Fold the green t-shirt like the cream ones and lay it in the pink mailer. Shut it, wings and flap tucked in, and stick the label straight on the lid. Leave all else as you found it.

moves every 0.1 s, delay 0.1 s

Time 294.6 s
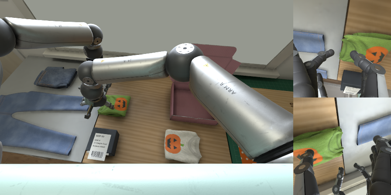C558 R435646334475593527405471512126t500425645i523574647m500574647r477574647e524558315 L433646360489598484599510492035t500527645i523399631m500475647r477397629e409539317 E500557

Lt500539502i500520512m500462502r500519513
Lt500539499i500516509m500462498r500523513
Lt500532495i500510505m500476496r500518509
Lt500517496i500508503m500486497
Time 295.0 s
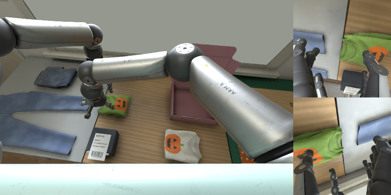C558 R435646334475593527405471512126t500424645i523574647m500574647r477574647e524558315 L433646360489598484599510492110t500563649i523420644m500436649r477419644e409539317 E500557

Lt500509497m500493498
hold
R502499499t500502500i500498500m500498500r500498500 Lt500500499i500503500m500501499r500503500
R505499498499500500500t500506500i500495500m500495500r500495500 L500499499500501499500t500496499i500506500m500505500r500506500
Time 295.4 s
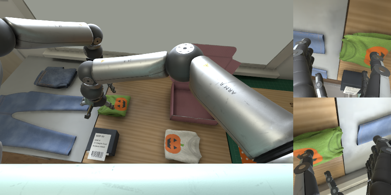C558 R435646334475593527405471512126t500424645i523574647m500574647r477574647e524558315 L433646360489598484599510492126t500575645i523426646m500426647r477426646e409539317 E500557

R509498498t500509500i500492500m500492500r500492500e506497503 L500499499501501498500t500492500i500508500m500508500r500508500
R511498497t500510500i500490500m500490500r500491500 L500499499501501498500t500491500i500510500m500510500r500509500
R511498497t500510500i500490500m500490500r500490500 L499498498500501498500t500490500i500510500m500510500r500510500
R512499497499500500500t500508500i500490500m500490500r500490500 L499498498500501498500t500492500i500510500m500510500r500511500
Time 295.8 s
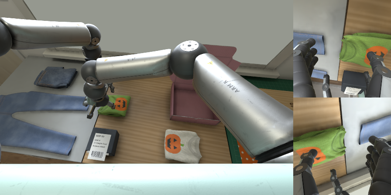C558 R438646333475593526405471512111t500434645i523563647m500563647r477564647e527557317 L433646360491598485599507490111t500566645i523437647m500437647r477437647e408539316 E500557

R512499498t500507499i500490499m500491499r500490499 L499499499501500498500t500493500i500510500m500511500r500511500
R512498498499499500500t500506499i500489499m500490499r500490499 L500499499501500498500t500494499i500511500m500511500r500511500
R512498497t500506500i500489500m500490500r500489500 L500499499501501498500t500494499i500511500m500511500r500511500
R513498497499500500500t500507500i500489500m500490500r500489500 L500499499501501497500t500493499i500512500m500511500r500511500
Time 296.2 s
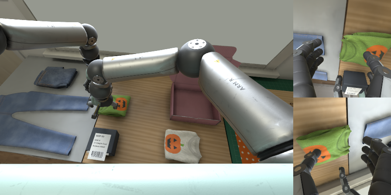C558 R443646333475594524405471512091t500442645i523550646m500551647r477551646e532557318 L433646360494599485599504490090t500558645i523449647m500450647r477450647e405538315 E500557

R513499498499500500500t500509500i500489500m500489500r500489500 L500499498500501497500t500492500i500512500m500512500r500511500
R513499498t500510500i500488500m500489500r500489500 L500499498500501497500t500491500i500512500m500512500r500512500
R513499498499500500500t500510500i500488500m500488500r500488500 L500499498501501497500t500490500i500511500m500512500r500512500
R513499497t500510500i500489500m500488500r500489500 L500499498501501497500t500490500i500510500m500506500r500510500
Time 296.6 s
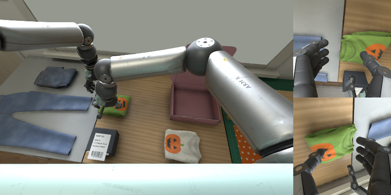C558 R448646332475594523405471512069t500451645i523537646m500538647r477538647e537557320 L432646360499599486599500488067t500549645i523464647m500464647r477464647e402539314 E500557

R514499497499499500500t500509500i500495500m500495500r500495500 L500498498501501497500t500490500i500505500m500505500r500505500
R514499497499499501500t500510500i500496500m500495500r500496500 L500498498501501497500t500490500i500504500m500504500r500503500
R514499499498500501500t500510500e515497503 L500499497501501497500t500489500r500502500
R515500500497500500500t500501500i500499500m500499500r500499500 L501500496501501497500t500499500
